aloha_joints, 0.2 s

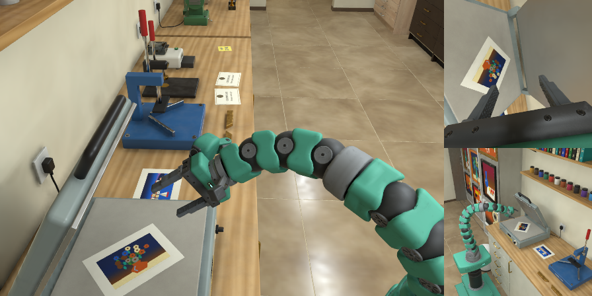R joints -48 -5 -10 23 63 21 35, 124 494 297, -6 83 -55, -6 55 83, 77. Torso joints 110. Camera -496 352 863, 82 4 -57, 5 -100 0
[-0.842, -0.081, -0.178, 0.408, 1.107, 0.365, 0.608, 0.70, 0.110]

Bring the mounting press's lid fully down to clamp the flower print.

[-0.780, -0.076, -0.177, 0.364, 1.102, 0.385, 0.733, 0.61, 0.110]
